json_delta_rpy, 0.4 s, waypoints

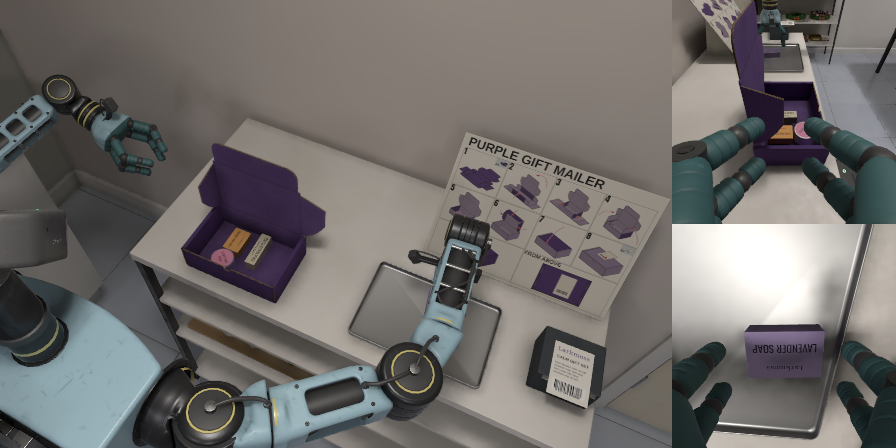R 561 -440 64, 0 0 -100, 99 14 0, 88, tips 19 -52 131, 19 52 131, -19 53 131, -19 -52 131. L 497 220 223, 1 -91 -42, -100 -1 0, 29, tips 19 23 131, 19 -23 131, -19 -23 131, -19 23 131. Base. Camera -44 -445 1029, 56 24 -80, 44 -90 3

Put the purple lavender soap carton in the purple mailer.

{"right": {"position": {"x": -0.6, "y": -0.4, "z": -36.4}, "rotation": {"roll": 0.0, "pitch": 0.0, "yaw": 0.5}, "thumb": {"thumb_x": 0.0, "thumb_y": -0.7, "thumb_z": -0.3}, "index": {"index_x": 0.0, "index_y": 0.4, "index_z": -0.1}, "middle": {"middle_x": 0.0, "middle_y": -0.5, "middle_z": -0.4}, "ring": {"ring_x": 0.0, "ring_y": 0.2, "ring_z": -0.1}}, "left": {"position": {"x": 0.3, "y": -0.3, "z": -0.1}, "thumb": {"thumb_x": 0.0, "thumb_y": -0.1, "thumb_z": 0.0}, "index": {"index_x": 0.0, "index_y": -1.0, "index_z": 0.3}, "middle": {"middle_x": 0.0, "middle_y": -0.4, "middle_z": 0.1}, "ring": {"ring_x": 0.0, "ring_y": -0.5, "ring_z": 0.2}}, "base": {"forward": 0.0, "left": 0.1, "turn_left": 0.0}}
